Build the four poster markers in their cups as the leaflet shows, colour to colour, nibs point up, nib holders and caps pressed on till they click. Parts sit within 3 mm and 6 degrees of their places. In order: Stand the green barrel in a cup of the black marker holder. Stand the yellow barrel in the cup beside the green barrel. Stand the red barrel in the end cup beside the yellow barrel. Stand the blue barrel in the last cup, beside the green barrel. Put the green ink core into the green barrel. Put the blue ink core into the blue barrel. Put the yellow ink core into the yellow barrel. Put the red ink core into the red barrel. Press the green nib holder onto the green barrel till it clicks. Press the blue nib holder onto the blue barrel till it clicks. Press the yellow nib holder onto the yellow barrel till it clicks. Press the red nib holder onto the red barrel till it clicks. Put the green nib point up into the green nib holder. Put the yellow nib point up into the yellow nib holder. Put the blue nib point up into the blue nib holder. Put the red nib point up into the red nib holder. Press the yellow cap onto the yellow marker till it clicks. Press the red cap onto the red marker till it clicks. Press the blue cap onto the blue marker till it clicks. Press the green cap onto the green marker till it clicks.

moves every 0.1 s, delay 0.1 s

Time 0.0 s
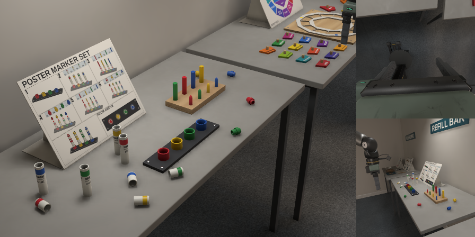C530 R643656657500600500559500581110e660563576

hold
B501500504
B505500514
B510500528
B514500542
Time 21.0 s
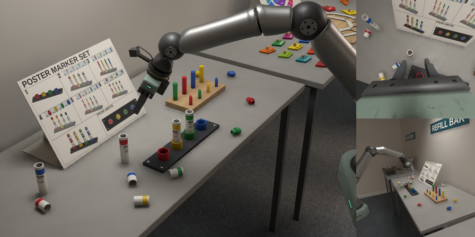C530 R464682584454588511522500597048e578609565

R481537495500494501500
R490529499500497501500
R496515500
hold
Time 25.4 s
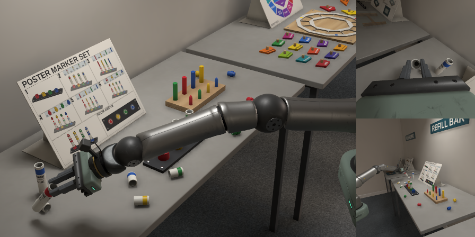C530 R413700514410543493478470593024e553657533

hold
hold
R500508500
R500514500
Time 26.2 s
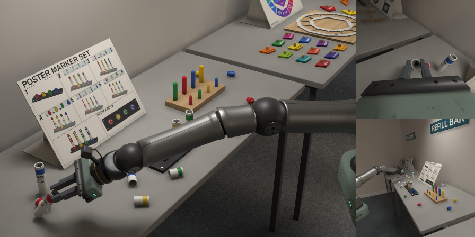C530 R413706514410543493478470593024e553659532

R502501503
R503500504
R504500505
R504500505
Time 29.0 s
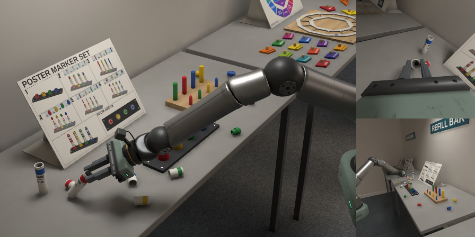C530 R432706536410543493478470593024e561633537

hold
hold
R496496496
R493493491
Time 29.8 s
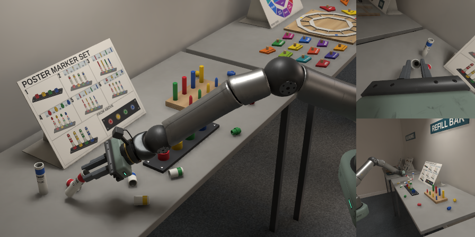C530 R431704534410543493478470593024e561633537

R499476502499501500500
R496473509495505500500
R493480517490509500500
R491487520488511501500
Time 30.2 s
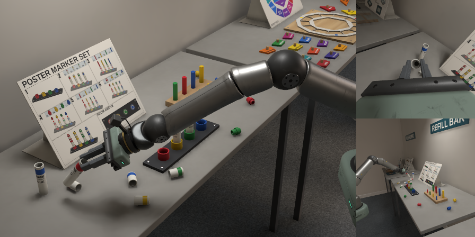C530 R429695537410543496484475595024e563629539

R490492520487512501500
R490496520486511500500
R489497521485510500500
R489500521485509500500
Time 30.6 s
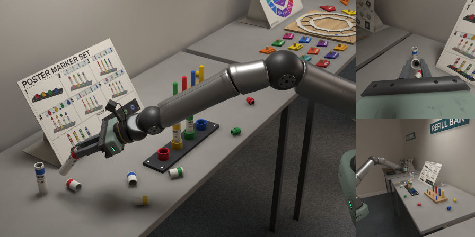C530 R425692547409542503501495600024e562631541

R488502519484508500500
R488502519484507500500
R487503518484507500500
R486504516483506500500
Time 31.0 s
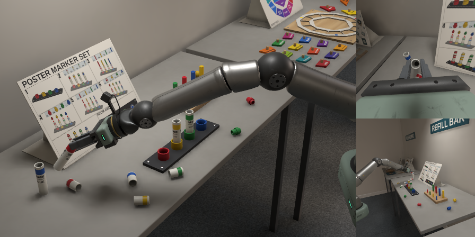C530 R420693555409542504513520597024e558635549

R486506516483505500500
R485508515483504501500
R484509511483503502500
R483512507483502502500
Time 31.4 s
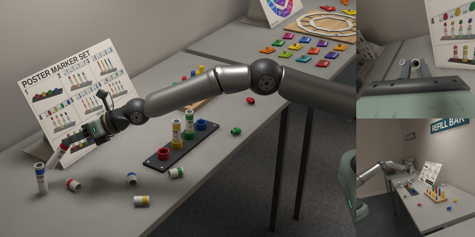C530 R413696562409542499520545587024e554644560

R483513503483501502500
R484514499486501502500
R486513496490500501500
R492508496495500501500
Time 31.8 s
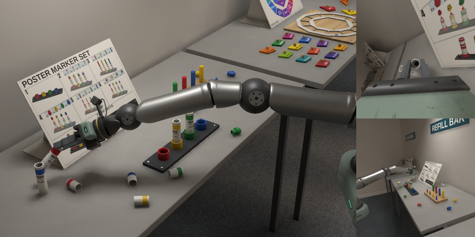C530 R406701563408538492520564574024e550662567

R498503499
hold
hold
hold
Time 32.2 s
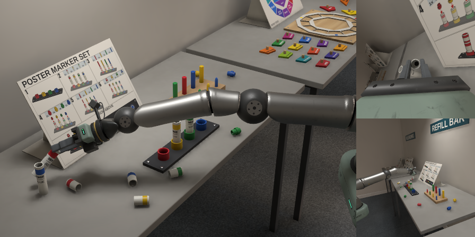C530 R405703562408537491520566572024e549670566

hold
R500500499
hold
R500500499
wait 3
R502507497
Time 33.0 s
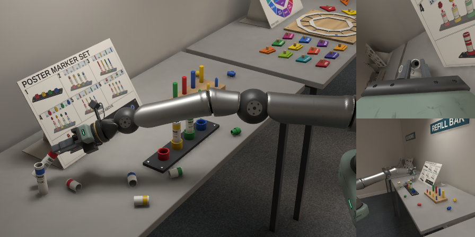C530 R405703562408537491520566572024e549670565

R503514495
R502515496
R501511497
R502507498
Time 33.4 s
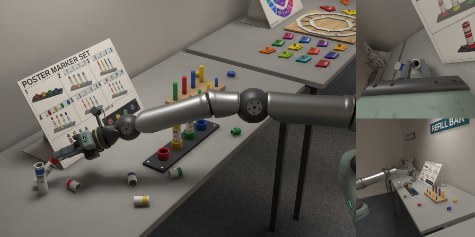C530 R406708560408537491520566572024e549670566

R502503498
R502501497
R502500496500499499500
R502499495
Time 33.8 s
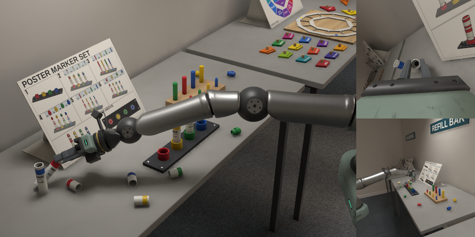C530 R407710559408537491520566572024e549669566

R501499495500498500500
R501500493500497500500
R501501493500496500500
R502500490499495500500
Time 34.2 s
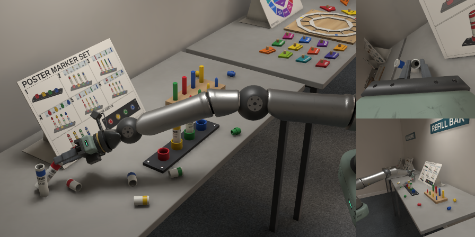C530 R407709556408538488518566573024e549668567

R503500489499495500500
R503500488500494500500
R504500487500493500500
R505501487500493500500
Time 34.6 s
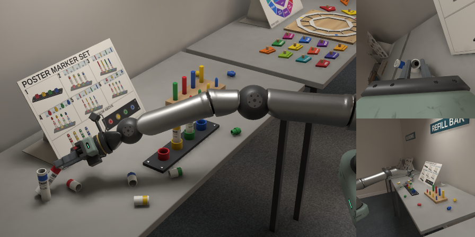C530 R408709551410538480511566574024e550669569

R506500487500493501500
R507500488500493500500
R508499489500493500500
R508499489500493500500
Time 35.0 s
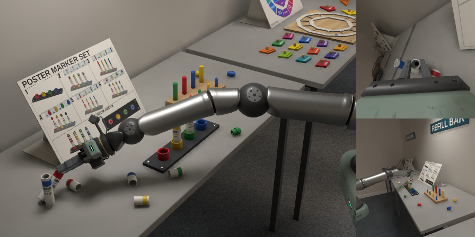C530 R411710546412538471504566575024e550669573

R508500489500493500500
R509500489500493500500
R510500490500493500500
R510500491499493500500
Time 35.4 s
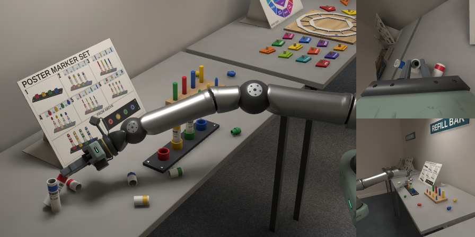C530 R415709540416538461495566575024e551669578

R509500491499493500500
R509500491500494500500
R509500492500494500500
R508500493500495500500
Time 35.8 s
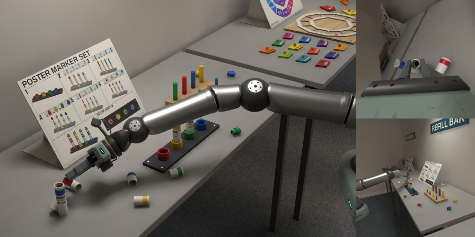C530 R419709536420538453488566574024e552670582

R506500495500496500500
R504499497
R501499499500499500500
R495496502
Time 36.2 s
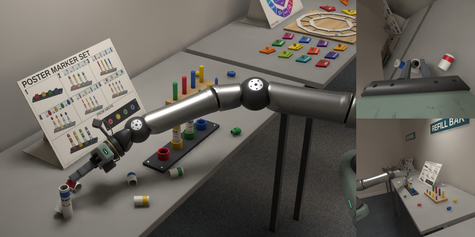C530 R421709535423538449484566573024e553670584

R490494505
R492495504
hold
hold
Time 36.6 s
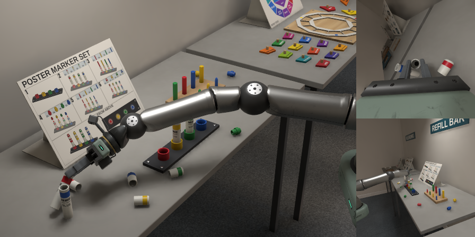C530 R418707536423538449484566573024e552672581

hold
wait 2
R500491500
R501481501e502490504
R505475508
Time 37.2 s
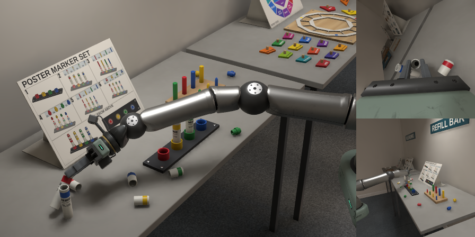C530 R418706536423538449484566573024e552671581

R508475515
R509481517
R507489514
R504495508
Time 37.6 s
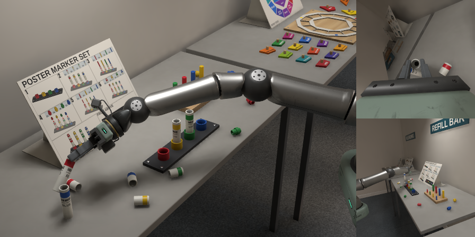C530 R421696541423538449484566573024e555663588

hold
hold
hold
hold
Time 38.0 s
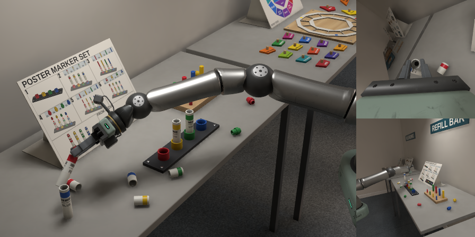C530 R422695543423538449484566573024e556662590

Re499496497
Re499491494
Re500489493
R500500500e500490493
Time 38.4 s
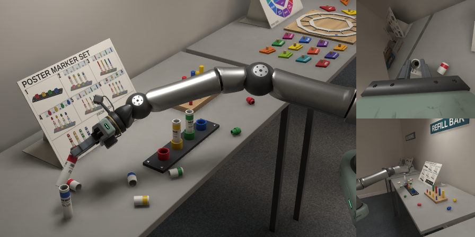C530 R422695543423538449484566573024e556660589

Re500490492
Re499490491
Re498491491
Re499491490
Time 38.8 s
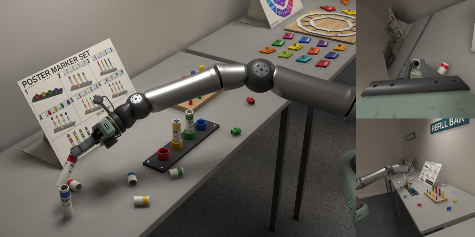C530 R422695543423538449484566573024e556655585

Re499491489
Re499491489
Re499492488
Re499492487
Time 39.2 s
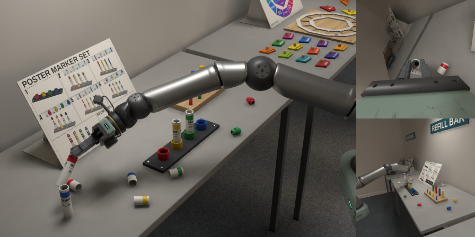C530 R422695543423538449484566573024e555652580

Re499493486
Re499494486
hold
hold
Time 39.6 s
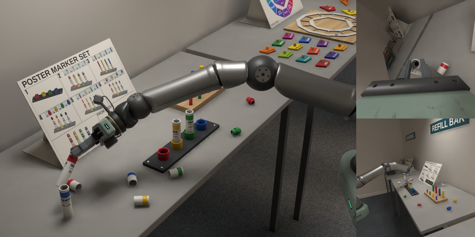C530 R422695543423538449484566573024e555649574

hold
hold
R505489503502500499500
R512479508505499499500
R524476516510497497500
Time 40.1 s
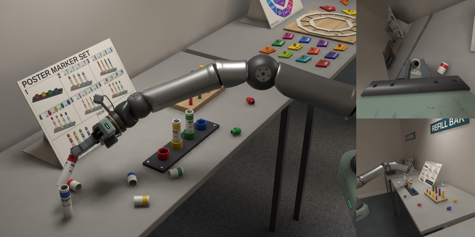C530 R423693544423539449484566574024e556646574

R533481523515496495500
R539484527517496495500
R541490528517496494500
R542495528517496493500
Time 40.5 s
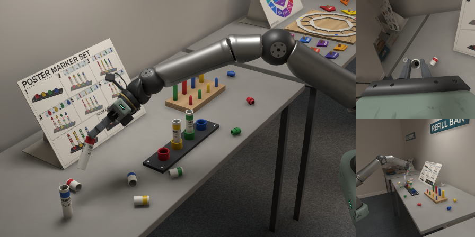C530 R437684552428552455484551585024e566627575

R542497528517496493500
R542500528517495493500
R542502528517495492500
R542504528516495492500
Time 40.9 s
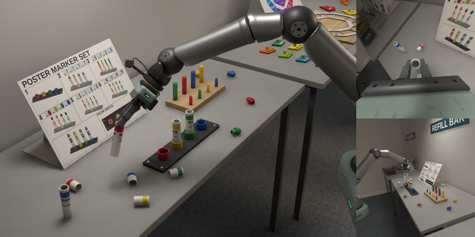C530 R456682565436569466482529594024e578611572

R542507528516496492500
R541512528516496492500
R538516526515496492500e513488488
R527519519511497494500e506494491
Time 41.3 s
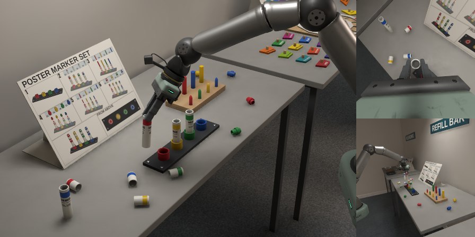C530 R475685577447583481478509597024e587602569

R516519510506498496500
R507513505
R502505502
hold
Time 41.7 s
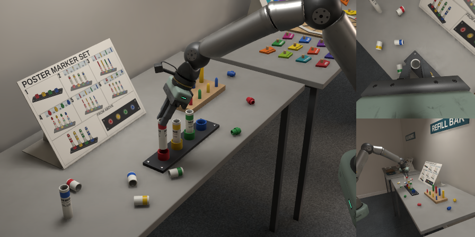C530 R483692582453588488475500597024e589601567

hold
R500504500
R500509500
R500510500
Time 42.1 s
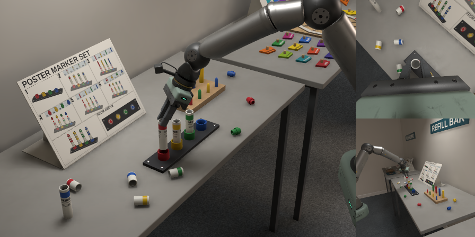C530 R483693582453588488475500597024e588601567

R500509500
R500511500
R500514500
R500512500
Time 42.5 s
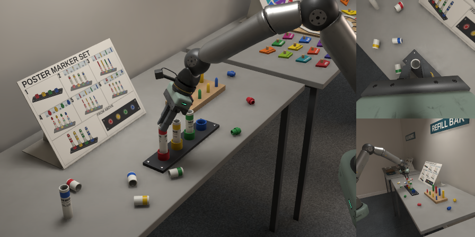C530 R483698582453588488475500597024e587602568

R500508500
R500504500
hold
hold
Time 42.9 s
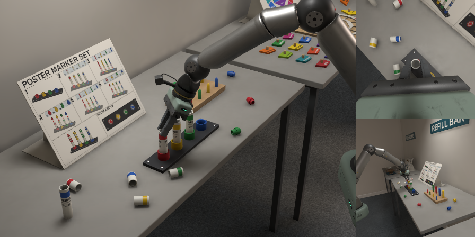C530 R483702582453588488475500597024e585604569

R501500500500500500520
hold
R500500500
hold
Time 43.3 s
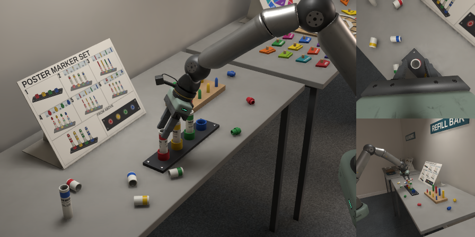C530 R483702582453588488475500597044e586603569

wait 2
R500487500
R498473498500500500504
R492463491500501502500
R485460482499501504500
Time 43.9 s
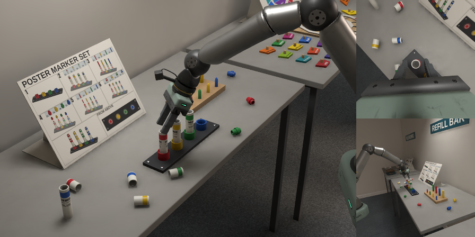C530 R483696582453588488475500597046e587602568

R478464474499501505500
R472474467499501506500
R468485462499501506500
R467491461498502506500
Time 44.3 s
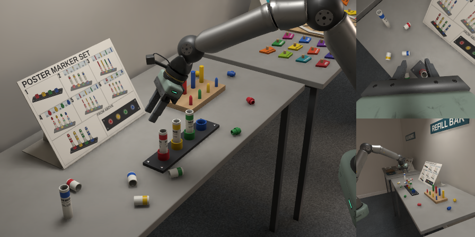C530 R473681571447584488477500597048e588601562

R466497461498502506500
R465501460499501507500
R465505461499501507500
R466508461498501506500
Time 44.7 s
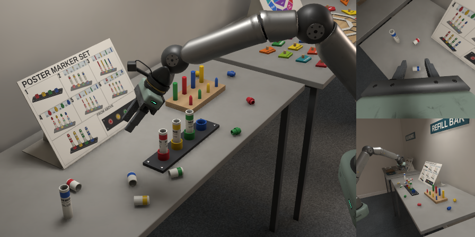C530 R458679554439578488479499598048e580607554

R466511461498502506500
R466513462499502507500
R467516463499501507500
R467518465499501506500
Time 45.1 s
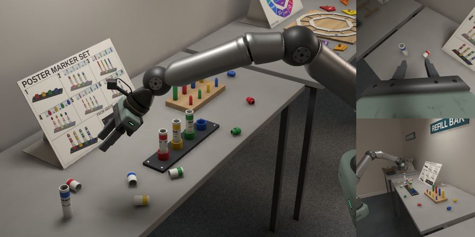C530 R442683537432572488482500598048e570619545

R468521467499502506500
R469524469499501506500
R476523478499501504500
R485520488
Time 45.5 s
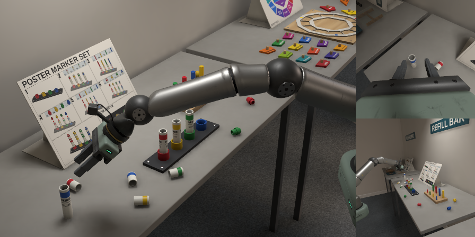C530 R427692522426566488483499599048e559637537

R493510495
R497503499
hold
hold
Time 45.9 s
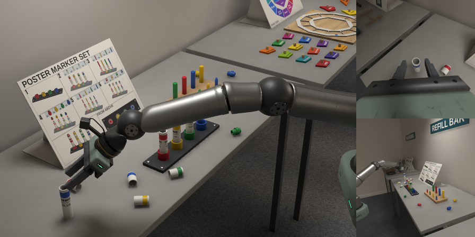C530 R423698519425565488484500599048e556646535

hold
hold
R500500501
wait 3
R496510500
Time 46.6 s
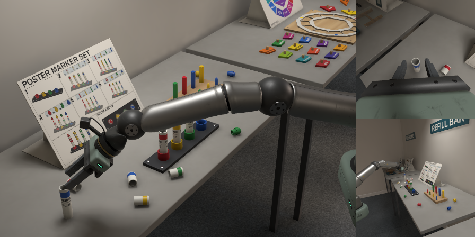C530 R423698519425565488484500599048e556646535

R493519499
R492523499
R494518499500500501500
R496513499
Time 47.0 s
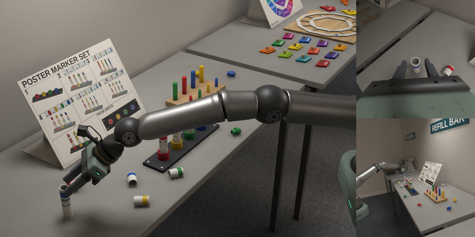C530 R420704519425565488484500599048e554653535

R498506499
R499502500
hold
hold
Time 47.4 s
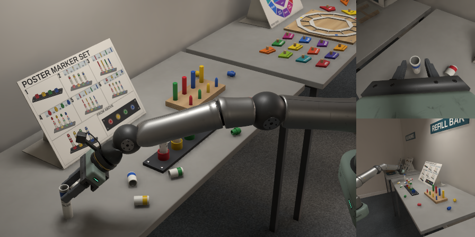C530 R419708518424564488484499599048e553657536

R500500500500500500460
R500500500500500500460
R500500500500500500473
hold
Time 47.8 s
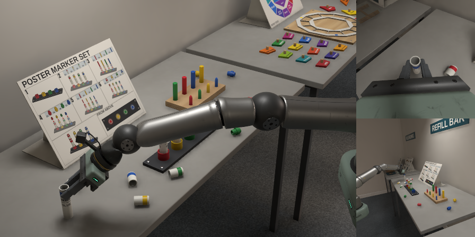C530 R419708518424564488484499599025e553657536

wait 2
R500486500
R501472501
R504459506500501500500
R508455511500503499500
